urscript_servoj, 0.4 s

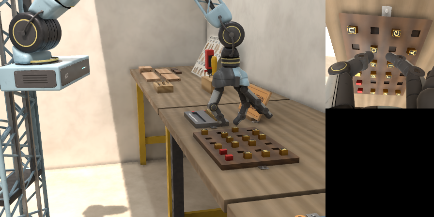R joints 8 43 4 103 -5 35 -18, 721 -62 61, -1 0 -100, 96 28 -1, 26, tips 0 -26 176, 30 125 157, 0 23 178, -30 125 156. Torso joints 555. Camera 630 -1322 402, -10 97 -23, 99 9 -3
servoj([0.1483, 0.7522, 0.0713, 1.7953, -0.0806, 0.6056, -0.3128])
rq_move(212)
set_thumb([0.000, -0.026, 0.176])
set_index([0.030, 0.125, 0.157])
set_middle([0.000, 0.023, 0.178])
set_ring([-0.030, 0.125, 0.156])
set_torso([0.555])

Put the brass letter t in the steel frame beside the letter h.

servoj([0.2961, 0.8011, 0.0784, 1.6882, -0.0923, 0.6618, -0.4512])
rq_move(211)
set_thumb([0.000, -0.025, 0.176])
set_middle([0.000, 0.024, 0.178])
set_ring([-0.030, 0.125, 0.157])
